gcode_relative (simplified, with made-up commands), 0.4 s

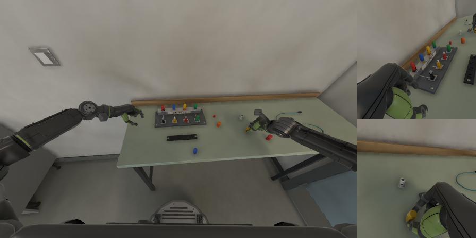R 518 -406 29, 19 27 -94, 82 -57 0, 7, tips 15 29 124, 16 59 126, 7 44 67, -10 41 59, -21 39 54. L 520 218 94, 0 -45 -89, -77 57 -29, 22, tips 15 -21 124, 15 -73 125, 6 -44 74, -10 -40 66, -21 -39 60. Base. Camera 101 0 578, 66 1 -75, 1 -100 0

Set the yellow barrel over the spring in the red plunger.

T1 G91 G1 X0.5 Y0.9 Z4.0 A0.0 B0.0 C0.0 S0.0
T1 M100 (middle) 0.0 0.1 -1.4
